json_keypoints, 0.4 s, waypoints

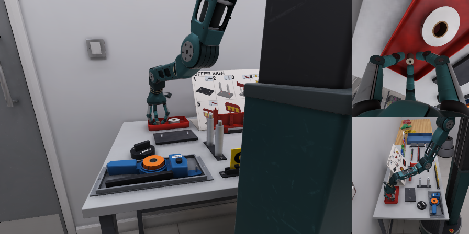R 539 116 28, 0 0 -100, -100 -2 0, 29, tips 0 -23 152, 20 11 152, -19 11 152. Base. Camera -245 265 273, 92 -29 -27, -31 -95 -3
{"arm": {"points": [538.8, 115.9, 148.4, 563.5, 116.7, 28.4, 514.5, 115.9, 28.3], "thumb": [0.0, -23.2, 152.4], "index": [19.7, 11.4, 152.3], "middle": [-19.4, 11.2, 151.9]}, "base": [0.0, 0.0, 0.000]}

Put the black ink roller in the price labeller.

{"arm": {"points": [529.2, 104.3, 283.0, 554.0, 104.1, 163.0, 504.7, 103.8, 163.0], "thumb": [0.0, -23.3, 152.4], "index": [19.3, 11.3, 152.3], "middle": [-19.2, 11.2, 152.0]}, "base": [0.0, 0.0, -0.001]}
